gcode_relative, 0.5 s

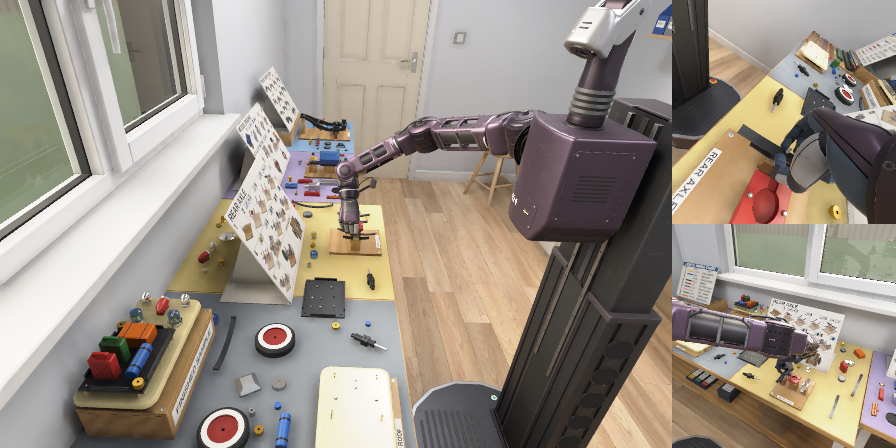R 442 -333 64, -18 -6 -98, 6 100 -7, 1, tips 15 28 91, 15 48 92, 5 36 57, -8 35 51, -18 33 46. Base. Camera 501 751 734, 1 -86 -50, -100 -3 3

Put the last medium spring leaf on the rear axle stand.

G91 G1 X0.0 Y0.0 Z0.0 A0.0 B0.0 C0.0 S9.7
M100 (thumb) -0.1 -4.6 0.1
M100 (index) -1.1 7.2 -0.6
M100 (middle) 0.0 0.0 3.8
M100 (ring) 0.1 0.3 2.3
M100 (little) -0.4 0.0 1.2
